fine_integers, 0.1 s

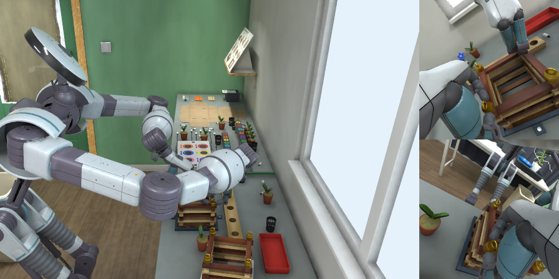R 697 -63 116, 0 1 -100, -99 15 0, 14, tips 24 34 133, 26 82 135, 9 54 93. L 566 66 117, 0 -2 -100, -100 -7 1, 14, tips 24 -34 133, 26 -82 135, 9 -55 92. Base. Camera 602 -1278 976, 5 91 -42, 100 -4 3
69729,-6280,11632,-20355,23775,102,1381,2426,3410,13341,2604,8224,13538,894,5438,9288,56629,6590,11666,22899,-21280,127,1376,2432,-3438,13327,2605,-8249,13498,893,-5457,9222,0,0,0

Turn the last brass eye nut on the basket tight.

69666,-6382,11838,-22519,21884,-2,1408,2437,3404,13339,2526,8150,13492,896,5422,9216,56566,6566,11766,24906,-19217,77,1374,2400,-3378,13331,2604,-8263,13506,894,-5459,9235,1,7,3
